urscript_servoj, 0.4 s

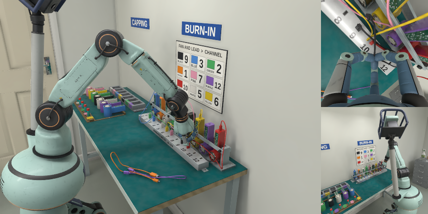R joints 30 27 102 41 35 8, 497 -208 89, 35 14 -93, 34 -94 -2, 0, tips 0 -6 133, 7 4 134, -6 4 133. Torso joints 208. Base. Camera -134 -1077 683, 45 81 -37, 87 -49 -1
servoj([0.5168, 0.4671, 1.7853, 0.7223, 0.6047, 0.1477])
rq_move(255)
set_thumb([0.000, -0.006, 0.133])
set_index([0.007, 0.004, 0.134])
set_middle([-0.006, 0.004, 0.133])
set_torso([0.208])
set_base([0.000, 0.000, 0.0000])

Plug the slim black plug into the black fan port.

servoj([0.4856, 0.2945, 1.8255, 0.6054, 0.6944, 0.3167])
set_thumb([0.000, 0.000, 0.128])
set_index([-0.003, -0.002, 0.126])
set_middle([0.002, -0.001, 0.126])
set_base([0.000, 0.000, 0.0001])
